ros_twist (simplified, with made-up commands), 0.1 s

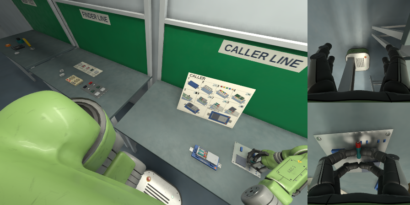R 520 -383 11, 1 24 -97, -100 5 0, 5, tips 18 -11 131, 18 11 131, -18 7 131, -18 -7 131. L 61 596 96, 0 0 -100, 99 -11 0, 126, tips 18 74 147, 18 -74 147, -18 -74 147, -18 74 147. Base. Camera 96 40 749, 53 33 -78, 52 -85 0

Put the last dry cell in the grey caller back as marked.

right_twist: {linear: {x: 0.000, y: 0.000, z: 0.000}, angular: {x: 0.00, y: 0.00, z: 0.00}}
right_gripper: {position: 0.000}
right_thumb: {thumb_x: 0.000, thumb_y: 0.022, thumb_z: -0.009}
right_index: {index_x: 0.000, index_y: -0.030, index_z: -0.009}
right_middle: {middle_x: 0.000, middle_y: -0.007, middle_z: -0.013}
right_ring: {ring_x: 0.000, ring_y: 0.007, ring_z: -0.013}
left_twist: {linear: {x: 0.000, y: 0.000, z: 0.000}, angular: {x: 0.00, y: 0.00, z: 0.00}}
left_gripper: {position: 0.126}
left_thumb: {thumb_x: 0.000, thumb_y: 0.000, thumb_z: 0.000}
left_index: {index_x: 0.000, index_y: 0.000, index_z: 0.000}
left_middle: {middle_x: 0.000, middle_y: 0.000, middle_z: 0.000}
left_ring: {ring_x: 0.000, ring_y: 0.000, ring_z: 0.000}
cmd_vel: {linear: {x: 0.000, y: 0.000}, angular: {z: 0.00}}
